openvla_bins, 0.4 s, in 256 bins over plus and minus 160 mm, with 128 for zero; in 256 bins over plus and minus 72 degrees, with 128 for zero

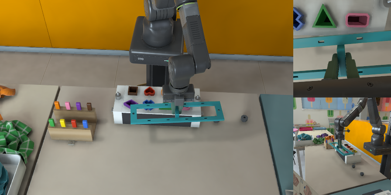R 114 49 1284, 1 67 74, 100 -4 2, 13. Base. Camera 1125, 0 -67 -74

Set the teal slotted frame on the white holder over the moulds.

95 86 164 128 133 133 18 128 128 128
